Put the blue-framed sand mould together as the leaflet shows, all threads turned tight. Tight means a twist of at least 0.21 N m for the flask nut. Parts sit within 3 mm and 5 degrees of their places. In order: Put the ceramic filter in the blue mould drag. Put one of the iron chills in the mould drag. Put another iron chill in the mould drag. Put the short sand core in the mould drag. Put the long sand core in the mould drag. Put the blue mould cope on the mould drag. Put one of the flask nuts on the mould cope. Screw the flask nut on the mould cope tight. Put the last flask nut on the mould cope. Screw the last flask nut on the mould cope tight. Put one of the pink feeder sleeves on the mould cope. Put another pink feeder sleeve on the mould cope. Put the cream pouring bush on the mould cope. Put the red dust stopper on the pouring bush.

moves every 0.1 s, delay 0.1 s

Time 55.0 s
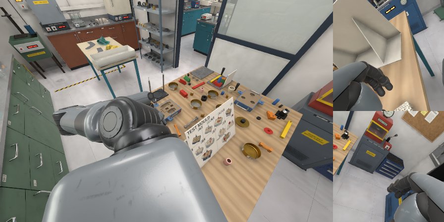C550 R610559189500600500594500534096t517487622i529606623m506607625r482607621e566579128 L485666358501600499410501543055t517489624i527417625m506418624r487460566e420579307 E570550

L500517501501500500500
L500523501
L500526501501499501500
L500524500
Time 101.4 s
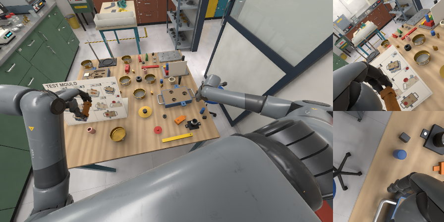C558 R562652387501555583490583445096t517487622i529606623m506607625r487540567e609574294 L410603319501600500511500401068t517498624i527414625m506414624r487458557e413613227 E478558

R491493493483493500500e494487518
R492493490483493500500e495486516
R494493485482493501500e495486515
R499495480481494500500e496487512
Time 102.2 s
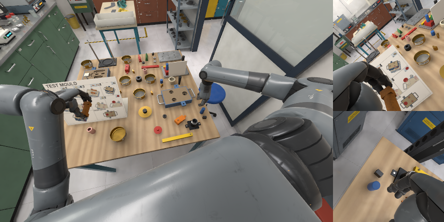C558 R562649369492591540502540409096t517487622i529606623m506607625r487540567e606562304 L410603319501600500511500401068t517498624i527414625m506414624r487458557e413613227 E478558

R517496469480501496500e499491504
R516494471482501497500e500492502
R514494474484502497500e500492502 Lm500506500r500499499
R512494479487502497500
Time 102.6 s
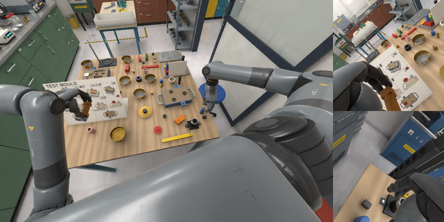C558 R569647355497599514502514401096t517487622i529606623m506607625r487540567e607558305 L410603319501600500511500401068t517498624i527414625m506414624r487458557e413613227 E478558

R510494483489501498500
R508495486491500498500
R505496491494500499500
R503498495497500499500
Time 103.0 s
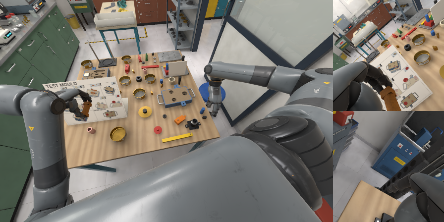C558 R573644349500600502501502400096t517487622i529606623m506607625r487540567e607557305 L410603319501600500511500401068t517498624i527414625m506414625r486457556e413613227 E478558

hold
R500500499499500500500
hold
hold
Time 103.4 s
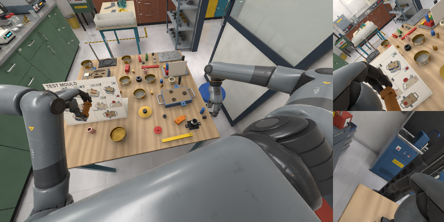C558 R573644348500600500501500400096t517487622i529606623m506607625r487540567e607557305 L410603319501600500511500401068t517498624i527414625m506414625r486457556e413613227 E478558

R500510500t500503501i500498501m500497500
R500521500t500508502i499492501m500492500e495511504
R500533500500501500500t500512502i499489501m500488500e493517504
R500539502501501500500t500510501i499489500m500488500e491522504 L500500500
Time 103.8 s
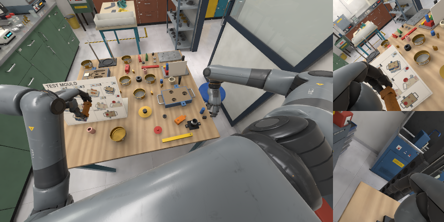C558 R573652348500600500501500400087t517495624i528598625m506599625r487540567e605562306 L410603319501600500511500401068t517498624i527414625m506414625r486457556e413613228 E478558

R500535501t500511500i499489500m500488500e491521504
R499525500t500509500i499488500m500488500
R499513499t500510500i499488500m500488500
R500504499t500511500i499488500m500488500
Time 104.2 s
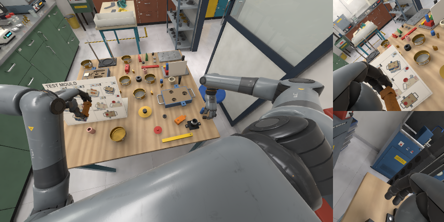C558 R573664348500600500501500400060t517507624i527583625m506584625r487540567e602568307 L410603319501600500511500401068t517498624i527414625m506414625r486457556e413613227 E478558

Rt500509500i499488500m500488500
Rt500509500i499488500m500488500
Rt500509500i499495500m500495500
Rt500510500i500495500m500495500
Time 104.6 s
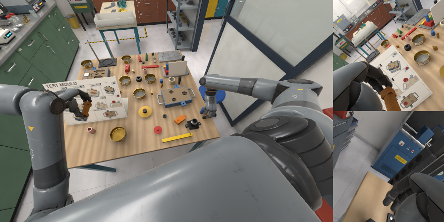C558 R573664349500600500501500400037t517517624i526570625m506571625r487540567e602569307 L410603319501600500511500401068t517498624i527414625m506414625r486457556e413613228 E478558

Rt500502499m500497499
R500501500t500501500i500498500m500498500
R500507500t500503500i500498500m500499500
R499516500t501516496i499493498m500494498r500500498
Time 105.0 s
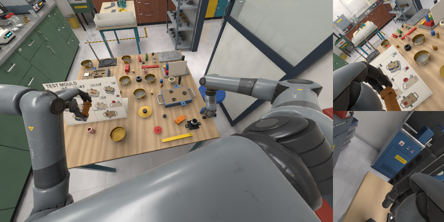C558 R573665349500600500501500400028t517523624i525567625m506568624r487540567e601569307 L410603319501600500511500401068t517498624i527414625m506414625r486457556e413613228 E478558

R499523499500501500500t500502500i500500499m500499500r500500501
R499526499t499499500i500502500r500500501
R499524500r500500501
R499519500
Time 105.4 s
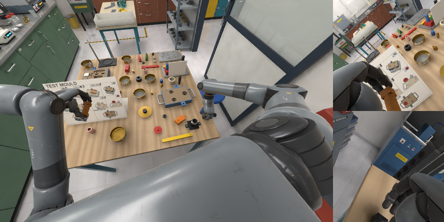C558 R572675348500600500500500400023t517527623i525567624m506567624r487540567e597576308 L410603319501600500511500401068t517498624i527414625m506414625r486457556e413613227 E478558

R500511500
hold
hold
hold
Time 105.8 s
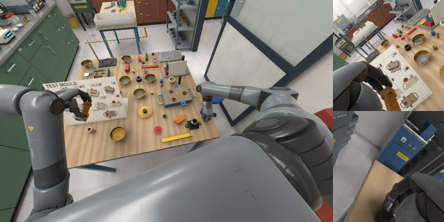C558 R573678348500600500500500400024t517526623i525567624m506567624r487540567e596578308 L410603319501600500511500401068t517498624i527414625m506414625r486457556e413613227 E478558

Rt500505500i500496500m500495500
hold
Ri500496500m500495500
Rt500504500i500496500m500495500
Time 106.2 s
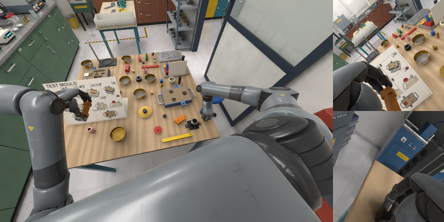C558 R573678348500600500500500400015t517531623i525563624m506562625r487540567e596578308 L410603319501600500511500401068t517498624i527414625m506414625r486457556e413613227 E478558

Ri500496500m500495500
Rt500499500i500495500m500500499
Rt501503499i500499500m500499499
Rt501509498i500498499m500497499r500500498
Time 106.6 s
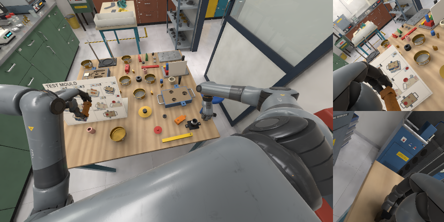C558 R573678348500600500500500400014t516530624i525560625m506561624r487540567e596578308 L410603319501600500511500401068t517498624i527414625m506414625r486457556e413613228 E478558

Rt502514496i500497498m500494498r500500497
Rt501512497i500496498r500500497
R500496500i500494498m500494497r500500497
R500488500r500500497
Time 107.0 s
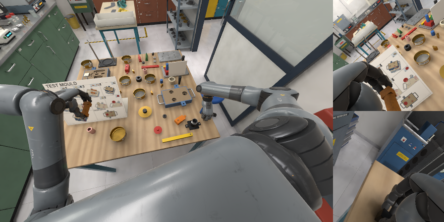C558 R572678348500600500500500400011t517533623i525561624m506560624r487540563e596578308 L410603319501600500511500401068t517498624i527414625m506414625r486457556e413613227 E478558

R500477500r500500497
R501466500
R501458500t501511497m500494498r500500497
R500455499e513469499
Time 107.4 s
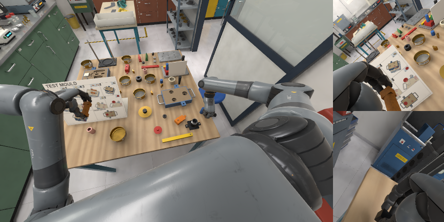C558 R573664349500600501500501400011t517532623i525561624m506560624r487540560e602569307 L410603319501600500511500401068t517498624i527414625m506414625r486457556e413613227 E478558

R500453499e512468498
R500452500r500501498
R499453500499500500500
R500456500
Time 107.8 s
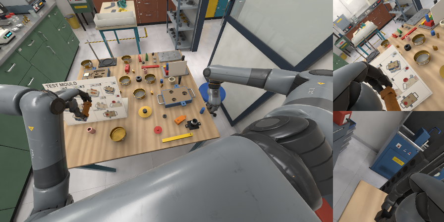C558 R572644348500600501500501400011t517532623i525561624m506560624r487541557e607556305 L410603319501600500511500401068t517498624i527414625m506414625r486457556e413613227 E478558

R500462500r500501499
R500471500
R500482500
R500492500
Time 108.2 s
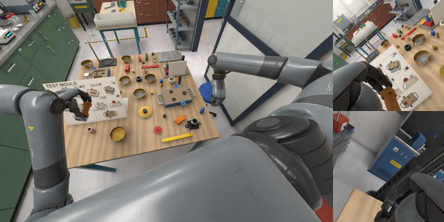C558 R572631349500600500500500400011t517532623i525561624m506560624r487542556e608549303 L410603319501600500511500401068t517498624i527414625m506414625r486457556e413613228 E478558

hold
hold
hold
R499500500
R495501501500502500500
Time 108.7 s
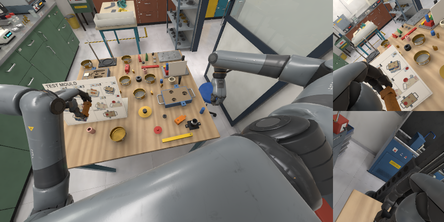C558 R572630348500600500500500400011t517532623i525561624m506560624r487542556e608549303 L410603319501600500511500401068t517498624i527414625m506414625r486457556e413613227 E478558

R490502502500505500500
R484503504500508500500e497515503
R478504505500511500500e496522503
R473503505500514500500e494524504
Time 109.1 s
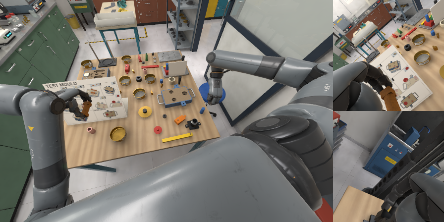C558 R566632350500600500488500401011t517532623i525561624m506560624r487542556e607555305 L410603319501600500511500401068t517498624i527414625m506414625r486457556e413613227 E478558

R469501506500518500500e494525502
R466499505500521500500e495526499
R465496504500524500500e496526496
R465493503500527500500e497524494
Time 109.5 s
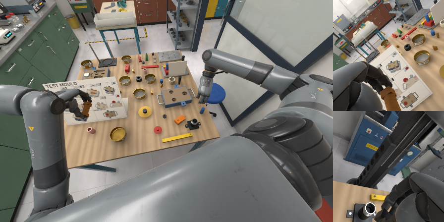C558 R551632352500600500458500409011t517532623i525561624m506560624r487542556e604566305 L410603319501600500511500401068t517498624i527414625m506414625r486457556e414613227 E478558

R465491503500529500500e497524492
R466489502500531500500e498526488
R467487501500533500500e498527485
R469485501500534500500e497528484
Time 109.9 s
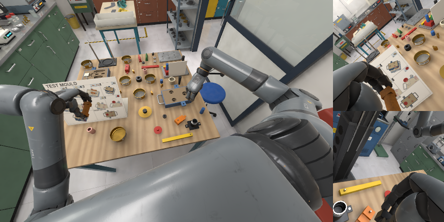C558 R538628353501600500426500433011t517532623i525561624m506560624r487542556e603574302 L410603319501600500511500401068t517498624i527414625m506414625r486457556e413613227 E478558

R471483501500534500500e495529483
R473482501500534500500e493529483
R475481501500534500500e490528484
R477481501500533500500e487526486
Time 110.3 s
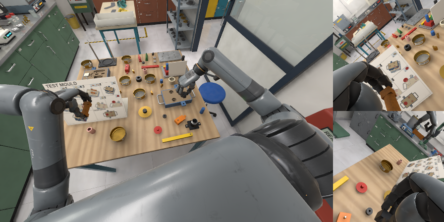C558 R524620354501600500401501484011t517532623i525561624m506560624r487542556e600589293 L410603319501600500511500401068t517498624i527414625m506414625r486457556e413613227 E478558

R480480502500532500500e485524489
R482479502500531500500e485521492
R484479502500530500500t500511497i500495499m500493497r500501500e485517496
R486479503500528500500e485513500
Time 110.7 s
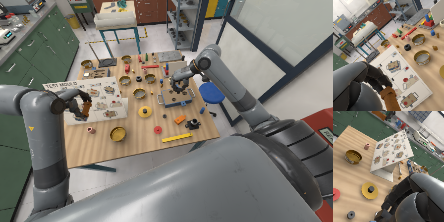C558 R516611355501600499405501531011t517532623i525561624m506560624r486542556e593599290 L410603319501600500511500401068t517498624i527414625m506414625r486457556e413613227 E478558

R489480503500527500500e486510503
R491480503500525500500e487507506
R493481503500522500500e489504508
R495483503500519500500e491501509
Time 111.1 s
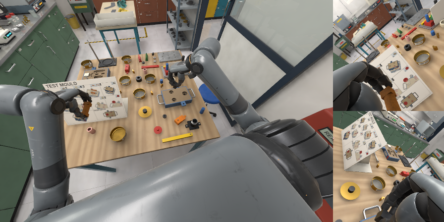C558 R512602357500600500423500564011t516532623i525561625m506560624r486543556e588602293 L410603319501600500511500401068t517498624i527414625m506414625r486457556e414613227 E478558

R497486502500517500500e492500509
R498488502500514500500
R499490502500510500500
R500493501500507500500
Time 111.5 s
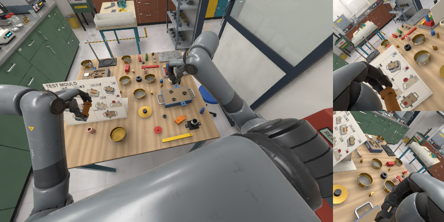C558 R510597358500600499438500579011t516532623i525561625m506560624r486543556e585601296 L410603319501600500511500401068t517498624i527414625m506414625r486457556e414613227 E478558

R500496501
hold
hold
hold
R500496499e500496499 L500496500e500496499
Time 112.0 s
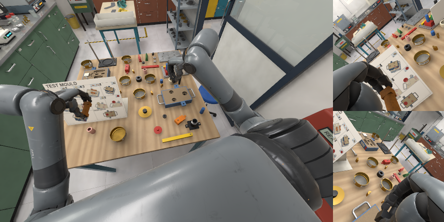C558 R510596358500600500440500580011t516532623i525561625m506560624r486543556e584601297 L410603319501600500511500401068t517498624i527414625m506414625r486457556e413613227 E478558

R500488499e500489499 L500488500e500489499
R500482500e500482499 L500482499e500482499
R501482500e501482499 L500482499e501482499
R501488499e501487499 L500488499e501488499
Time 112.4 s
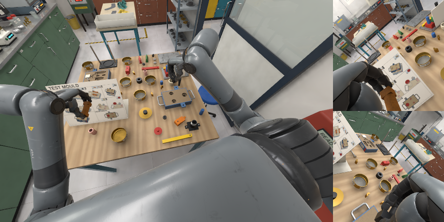C558 R510596358500600500440500580011t516532623i525561625m506560624r486543556e584601297 L410603319501600500511500401068t517498624i527414625m506414625r486457556e414613227 E478558

hold
hold
L500499501
hold
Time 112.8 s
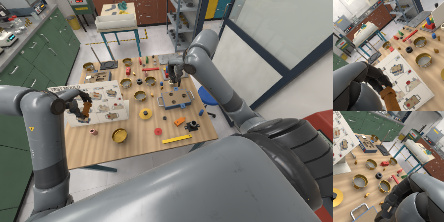C558 R511596358500600500440500580011t516532623i525561625m506560624r486543556e584601297 L410603319501600500511500401068t517498624i527414625m506414625r486457556e414613227 E478558

hold
B500500501
B500500505
R500499500 B500500513
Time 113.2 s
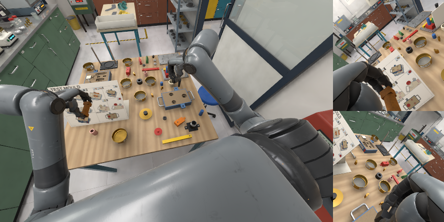C558 R511596358500600500440500580011t516532623i525561625m506560624r486543556e584601297 L410603319501600500511500401068t517498624i527414625m506414625r486457556e413613228 E478558

B500500522
R498499500 L499500499 B500500530
B500500536
B500500542
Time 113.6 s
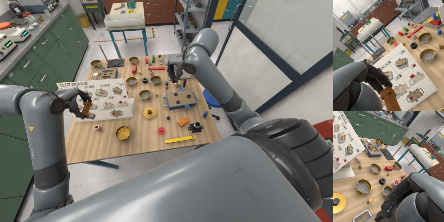C558 R510596358500600500440500580011t516532623i525561625m506560624r486543556e584601297 L410603319501600500511500401068t517498624i527414625m506414625r486457556e414613227 E478558

R499500499 L499500499 B500500548
B500500554
B500500560
B500500565
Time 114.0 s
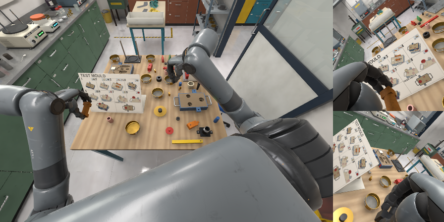C558 R510596358500600500440500580011t516532623i525561625m506560624r486543556e584601297 L410603319501600500511500401068t517498624i527414625m506414625r486457556e413613227 E478558

B500500570
B500500574
R499499499 B500500577
L500499499 B500500580
